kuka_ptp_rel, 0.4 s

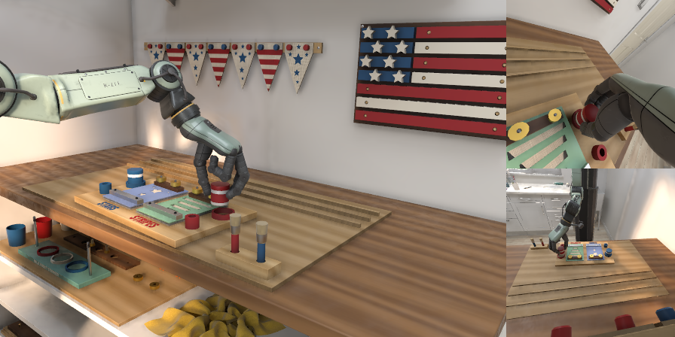R joints -17 3 94 -30 -75 55, 569 62 89, -1 0 -100, 81 -58 -1, 33, tips 19 30 148, 31 81 150, 8 81 150, -14 51 68. Torso joints 811. Base. Camera 192 -825 380, 45 86 -24, 89 -45 2

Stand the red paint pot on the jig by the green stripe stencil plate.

PTP_REL {A1 0.94, A2 0.14, A3 -1.65, A4 0.11, A5 1.76, A6 -0.06}
GRIP(17.8)
SET_thumb({thumb_x -1.0, thumb_y -3.7, thumb_z 1.1})
SET_index({index_x -0.2, index_y 1.8, index_z 0.2})
SET_middle({middle_x 0.1, middle_y 1.5, middle_z 0.3})
